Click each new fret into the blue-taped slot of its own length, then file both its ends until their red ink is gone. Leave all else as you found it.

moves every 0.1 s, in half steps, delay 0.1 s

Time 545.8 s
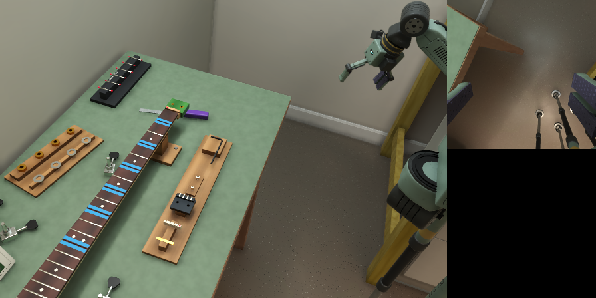C545 R616676506476595517596521521120e699669468

hold
R500494500
R500480500e500482500
R500464500e500464500
R500456500e502454499
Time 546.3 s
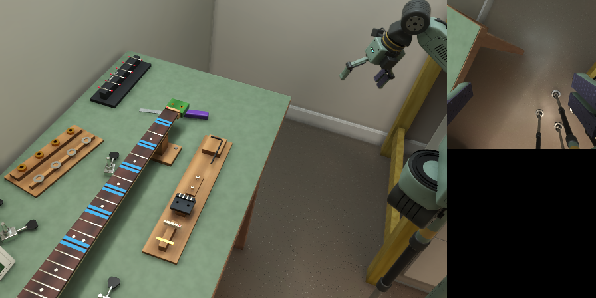C545 R616672506475595517596521521120e699665468

R500466500e502462499
R500480500e502478499
hold
hold
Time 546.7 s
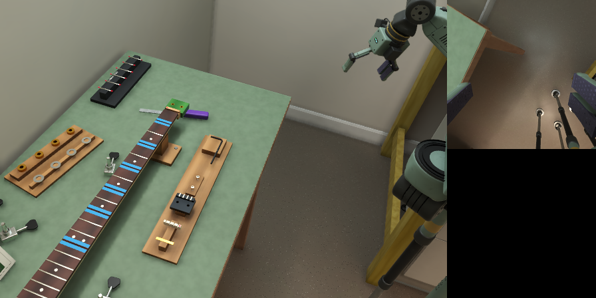C545 R616667506476595517596521521120e700660468

hold
R498498501
R495498504501502502500
R488500513502508506500
R480500522505512509500
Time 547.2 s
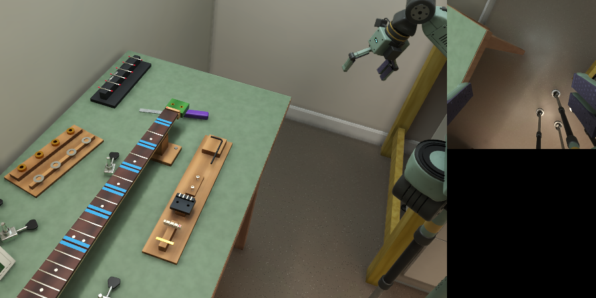C545 R615667506475595517596521521120e699660468

R473498531507516512500
R465496538508522516500
R455494546510526520500e489500510
R447492554511530524500e488502513
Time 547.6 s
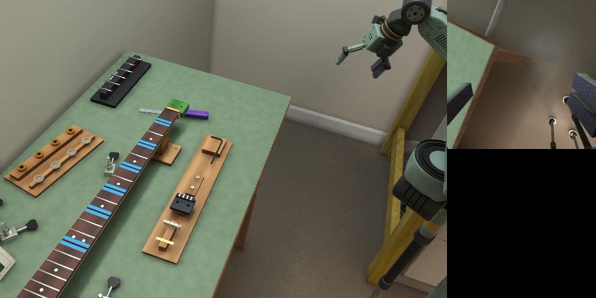C545 R609666513469591526595530508120e697661470

R444488561513532529500e485506516
R436482569515534535500e484510519
R430476571515534539500e482512520
R423470573515534546500e478510521
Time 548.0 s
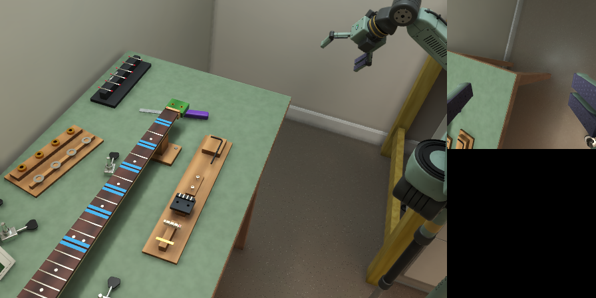C545 R599664524460583539588546493120e694662473

R418464571514532550500e477516524
R414456568514528555500e475516524
R408448564514526561500e471516526
R404440553513520563500e469518526
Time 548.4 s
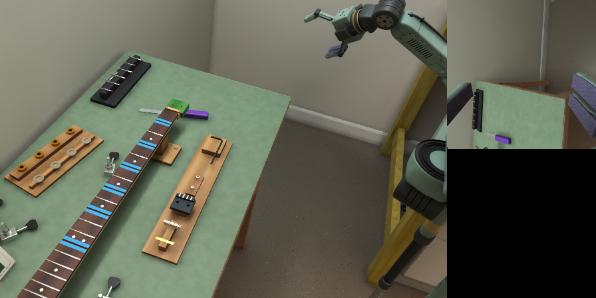C545 R582657539446563556565574481120e689664478

R398434540512512568500e469516524
R396432524511502569500e465520526
R393430505509494569500e461522527
R391432481504484569500e460518525
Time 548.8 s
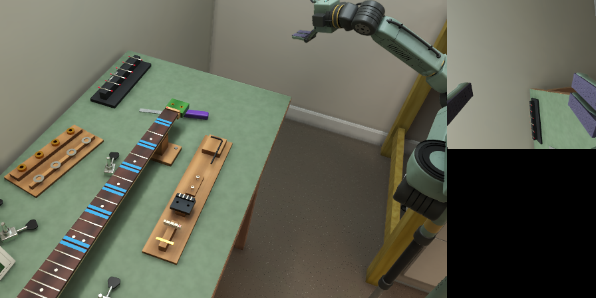C545 R559643548428525565518597483120e679668485

R390438457503472565500e460516523
R388444433500460562500e456522525
R387456409499448554500e450518525
R385470387499440543500e445516525
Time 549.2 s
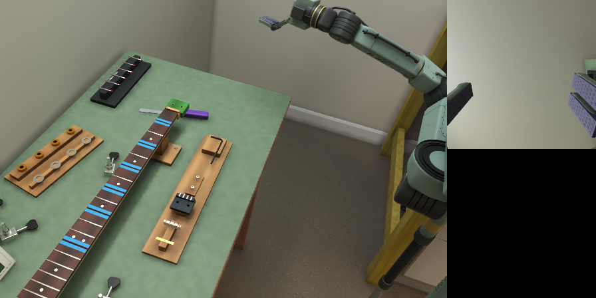C545 R539632541415493552482597483120e673669489

R387484373505436526500e434504524
R385502361512432510500e423484522
R387522361521432494500e415472519
R399548371527438479500e415464512
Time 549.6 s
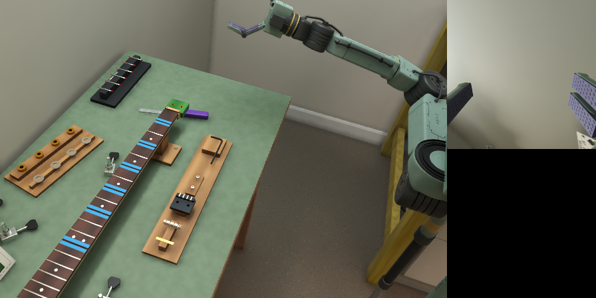C545 R515628516404474511472592474120e659670494

R407576377530442465500e407454507
R424598392530448455500e413456500
R439616412530456444500e412454494
R457632435533466434500e415454489
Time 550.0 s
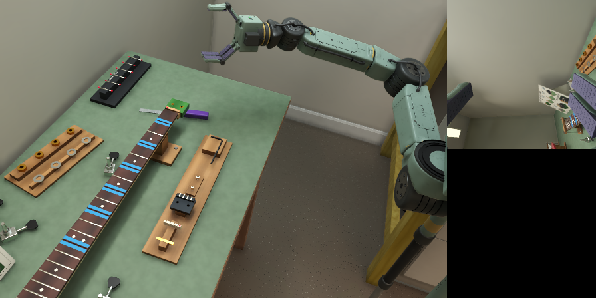C545 R496641491405496468501599487120e641662495

R473636463534476430500e419454483
R490626491533488428500e424456479
R504618516536500425500e425460477
R516598539537510429500e432458472
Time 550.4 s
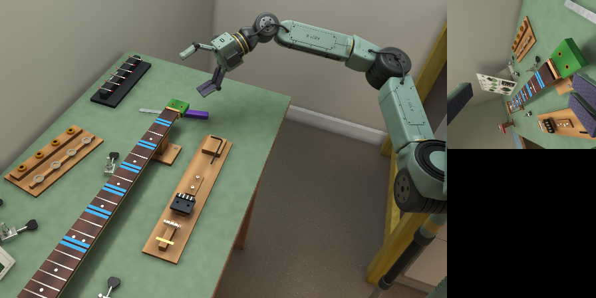C545 R490669482424547456547587512120e624654493

R528578558539520432500e436460471
R535554570540528436500e439464469
R540532575540534442500e443466468
R542510572539536449500e445470467
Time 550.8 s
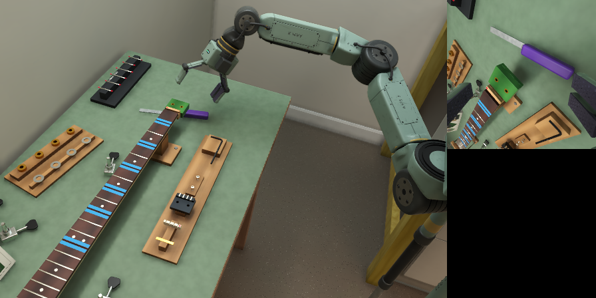C545 R495686493453586481584550522120e611647487

R543496569537540456500e452476469
R542484561535542463500e457480471
R540476551535540468500e462482472
R539470543533538473500e465484475
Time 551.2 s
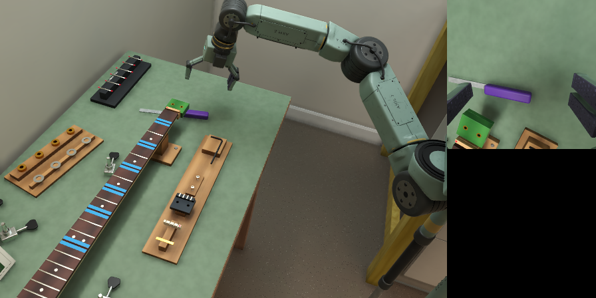C545 R504686507483597514598517505120e602642481

R534468534530534478500e470488477
R529468527526532484500e475490479
R524470519523528487500e479492482
R519476512518522491500e484494487
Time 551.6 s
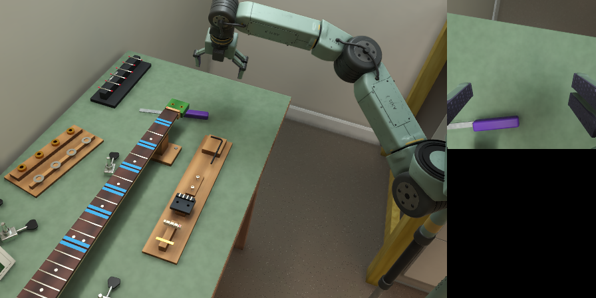C545 R511679515505593536598502481120e595639476

R514482508514514493500e488496490
R508488505509510495500e490498491
R505492502506506498500e494498496
hold
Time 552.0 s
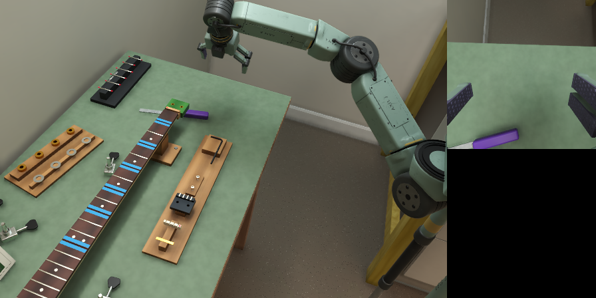C545 R514675517515588545595500469120e592638474

hold
hold
hold
B507500500
B518501500
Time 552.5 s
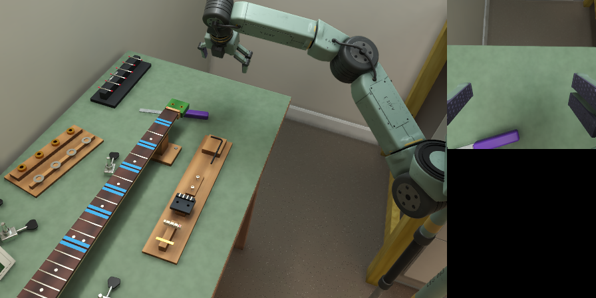C545 R514674517515588545595500468120e592638474

B532501500
B545502500
B555502501
B562503501
